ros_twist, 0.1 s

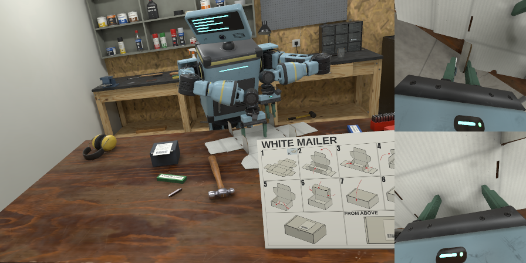R 503 -30 15, -1 0 -100, 0 -100 0, 96. L 367 117 53, 15 0 -99, 2 -100 0, 22. Base. Camera 1824 -467 633, -92 11 -37, 18 97 -15

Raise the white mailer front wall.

right_twist: {linear: {x: 0.000, y: 0.000, z: 0.000}, angular: {x: 0.00, y: 0.00, z: 0.00}}
right_gripper: {position: 0.096}
left_twist: {linear: {x: 0.001, y: 0.000, z: -0.004}, angular: {x: 0.00, y: 0.00, z: 0.00}}
left_gripper: {position: 0.019}
cmd_vel: {linear: {x: 0.000, y: 0.000}, angular: {z: 0.00}}
